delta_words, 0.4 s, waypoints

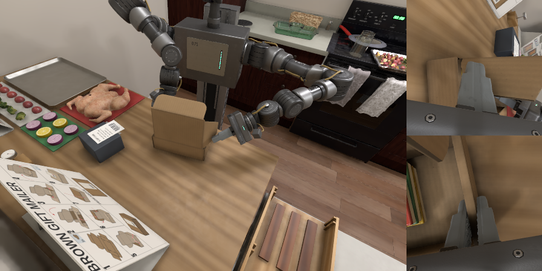R -135 594 639, -13 88 -45, -96 1 29, 9. L 78 523 503, -87 42 -25, -49 -76 42, 0. Base. Camera 642, 5 71 70, 100 -6 0

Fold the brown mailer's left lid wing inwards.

R near 1 cw 1 close 9 L left 54 up 1 away 21 tipaway 0 B500500500
